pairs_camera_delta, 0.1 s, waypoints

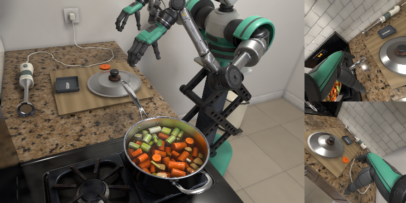R -117 -381 1259, -16 84 51, -79 21 -58, 96, tips 15 -12 123, 21 106 124, 4 106 125, -13 107 122, -28 104 102. L -29 -157 890, -7 82 57, 87 -23 43, 96, tips 15 12 123, 21 -106 124, 4 -106 125, -13 -107 122, -28 -104 102. Base. Camera 1521, 7 -82 -57

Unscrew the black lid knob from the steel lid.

R: position x=-1 y=+1 z=+0 rotation rx=+0.1 ry=+0.1 rz=-0.1 | L: position x=-1 y=+2 z=+0 rotation rx=+0.1 ry=+0.1 rz=-0.1 | base forward=+31 left=+4 turn_left=-1.3
